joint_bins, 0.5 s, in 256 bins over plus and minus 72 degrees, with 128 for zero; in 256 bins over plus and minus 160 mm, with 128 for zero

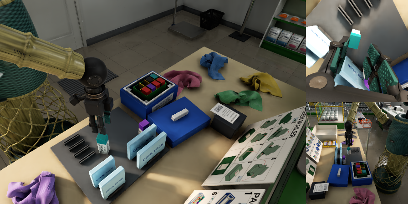R joints 146 33 24 111 -50 -56 32, 688 -260 172, 0 0 -100, -10 99 0, 40. Torso joints 598. Base. Camera 968 -676 756, -16 70 -69, 96 28 6

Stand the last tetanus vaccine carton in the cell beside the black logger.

127 129 126 129 126 131 127 91 128 128 128 128
